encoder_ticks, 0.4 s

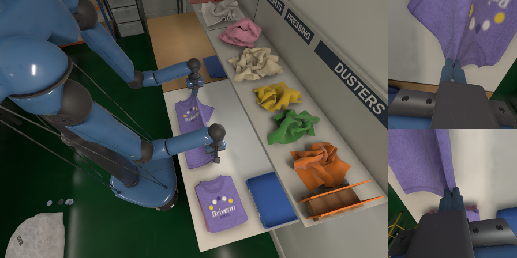R joints 0 9 92 0 -101 -90, 493 -216 99, 0 0 -100, 100 -1 0, 5. L joints -1 9 92 0 -101 -89, 496 209 99, 0 0 -100, -100 1 0, 4. Torso joints 785. Base. Camera 331 -576 1002, 9 50 -86, 97 -23 -3
2050,2151,3097,2049,897,1027,5,2037,2156,3091,2047,898,1031,4,785,0,0,2048

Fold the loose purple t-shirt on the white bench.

2051,2105,3218,2049,839,1026,7,2036,2112,3212,2046,838,1032,0,785,0,0,2048
